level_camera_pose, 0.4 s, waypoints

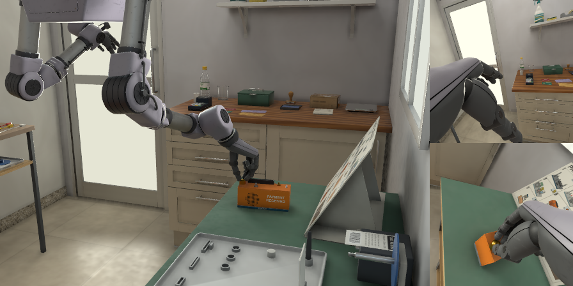R 84 455 1292, 0 100 0, 87 0 48, 7, tips 15 35 124, 21 59 125, 5 57 125, -11 40 66, -27 38 60. L -401 98 1798, 45 77 44, 18 41 -89, 96, tips 15 13 123, 26 -106 124, 5 -107 125, -16 -106 122, -40 -102 103. Base. Camera 550, 0 26 97, 100 1 0
R521614573500600500587500548007t500500500i500500500m500500500r500500500l500500500 L400525699545577544518541411096t500500500i500500500m500500500r500500500l500500500 B500500500

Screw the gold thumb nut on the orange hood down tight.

R521615573500600500596500471008t500501500m500504502 L400525699545577544518541410096t499500500i500501500
